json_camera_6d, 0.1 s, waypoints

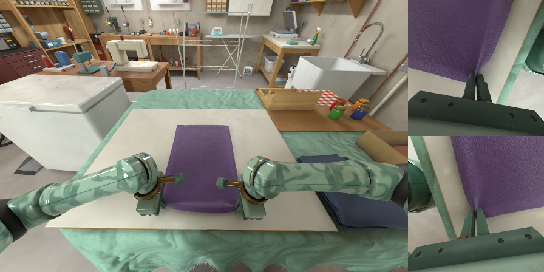R 118 234 460, -8 70 71, -2 -72 70, 7. L -141 227 469, 6 70 72, 1 72 -70, 6. Base. Head 0 42. Camera 1299, 0 -74 -67
{"right": {"position": [0.118, 0.234, 0.460], "rotation": [-0.996, -0.039, -0.076, -0.025, -0.718, 0.696], "gripper": 0.007}, "left": {"position": [-0.141, 0.227, 0.469], "rotation": [0.998, -0.051, -0.034, 0.013, 0.717, -0.697], "gripper": 0.006}, "base": [0.000, 0.000, 0.000], "head": [-0.001, 0.732]}

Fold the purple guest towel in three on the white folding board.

{"right": {"position": [0.119, 0.224, 0.451], "rotation": [-0.996, -0.039, -0.074, -0.023, -0.721, 0.693], "gripper": 0.007}, "left": {"position": [-0.142, 0.217, 0.458], "rotation": [0.998, -0.054, -0.033, 0.015, 0.715, -0.699], "gripper": 0.007}, "base": [0.000, 0.000, 0.001], "head": [-0.007, 0.732]}
